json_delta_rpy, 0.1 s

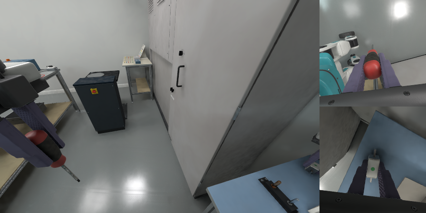R 291 -694 872, 0 0 -100, -91 -41 0, 23. L 319 199 1138, 1 -1 -100, 100 -4 1, 29. Base. Camera 158 -13 1344, 82 -12 -57, -14 -99 0

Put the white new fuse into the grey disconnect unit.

{"right": {"position": {"x": 1.0, "y": 0.9, "z": 17.2}, "grip": 0.00}, "left": {"grip": 0.00}}
